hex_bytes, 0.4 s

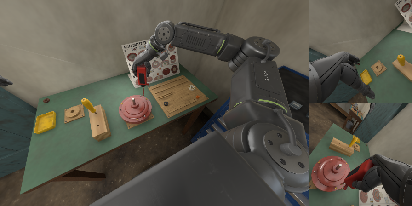R -57 320 411, -1 100 0, -100 -1 -1, 36, tips 13 18 104, 17 66 105, 3 66 105, -11 65 102, -23 62 92. L -445 222 202, 0 100 0, 46 0 -89, 81, tips 13 10 103, 18 -89 104, 3 -90 105, -11 -90 102, -24 -88 86. Base. Camera 570, 0 80 60, 100 0 0

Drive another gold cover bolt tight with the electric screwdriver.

7F37BC88580C80782FBDC800800800800800800800800800800800800800800800800800800800800800000800800800800800800800800800800800800800800800800800800
